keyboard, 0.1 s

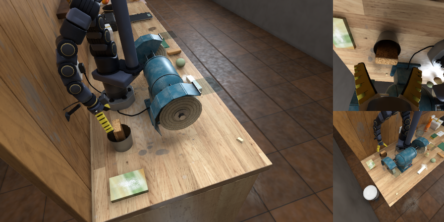R -236 482 471, 30 95 10, -30 -1 95, 79. Camera 630, -5 70 72, 100 7 0

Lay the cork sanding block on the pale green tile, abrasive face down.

> d1 f6 s1 i1 l1 x1
